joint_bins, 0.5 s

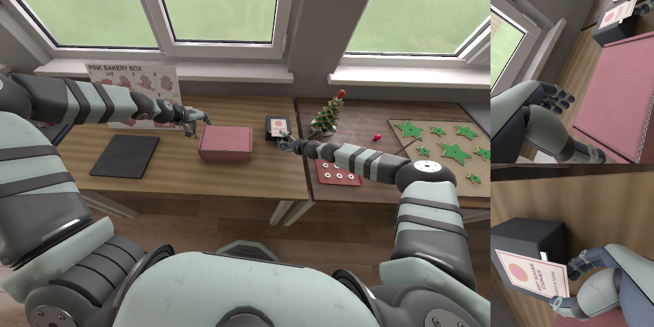R joints 84 35 61 81 5 5 92, 654 -92 75, 74 67 0, 1 -1 -100, 32, tips 12 17 104, 20 61 105, 5 61 105, -8 34 56. L joints 135 38 17 103 7 -1 -53, 569 243 167, 8 -4 -100, -90 42 -9, 72, tips 13 3 104, 17 -81 105, 4 -82 105, -11 -82 102. Torso joints 683. Base. Head 7 58. Camera 124 9 662, 52 7 -85, 12 -99 0

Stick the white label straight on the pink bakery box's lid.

128 128 128 127 128 127 128 59 128 134 128 128 122 128 128 122 128 128 128 128 128 128 128 128 128 128 128 228 128 128 128 128 128 128 128 128 128 128 128 128 128 128 128 128 128 128
